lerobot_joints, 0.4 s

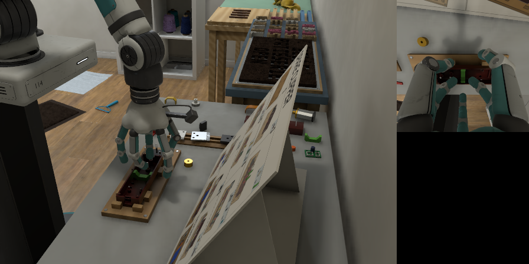R joints 13 24 122 0 34 123, 487 -101 876, 0 0 -100, -72 -70 0, 66, tips 0 -41 149, 58 -19 152, 12 17 147, -36 49 153, -19 -6 147. Torso joints 670. Base. Camera 842 -751 1364, -30 81 -50, 94 34 0
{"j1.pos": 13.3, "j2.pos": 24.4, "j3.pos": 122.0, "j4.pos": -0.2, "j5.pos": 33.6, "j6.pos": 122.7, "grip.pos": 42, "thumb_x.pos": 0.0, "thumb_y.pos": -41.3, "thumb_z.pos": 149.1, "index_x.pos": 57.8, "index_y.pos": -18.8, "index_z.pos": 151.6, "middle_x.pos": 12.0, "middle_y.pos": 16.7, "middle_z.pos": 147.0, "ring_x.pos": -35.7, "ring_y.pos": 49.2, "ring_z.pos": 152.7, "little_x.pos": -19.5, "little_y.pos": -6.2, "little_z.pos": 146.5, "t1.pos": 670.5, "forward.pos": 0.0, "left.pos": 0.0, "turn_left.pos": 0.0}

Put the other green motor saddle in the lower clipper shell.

{"j1.pos": 12.3, "j2.pos": 24.1, "j3.pos": 122.3, "j4.pos": 0.3, "j5.pos": 33.2, "j6.pos": 118.8, "grip.pos": 25, "thumb_x.pos": 0.0, "thumb_y.pos": -36.8, "thumb_z.pos": 147.2, "index_x.pos": 38.0, "index_y.pos": -12.0, "index_z.pos": 148.3, "middle_x.pos": 11.9, "middle_y.pos": 16.7, "middle_z.pos": 147.0, "ring_x.pos": -14.9, "ring_y.pos": 20.3, "ring_z.pos": 147.2, "little_x.pos": -19.4, "little_y.pos": -6.0, "little_z.pos": 146.5, "t1.pos": 670.5, "forward.pos": 0.0, "left.pos": 0.0, "turn_left.pos": 0.0}
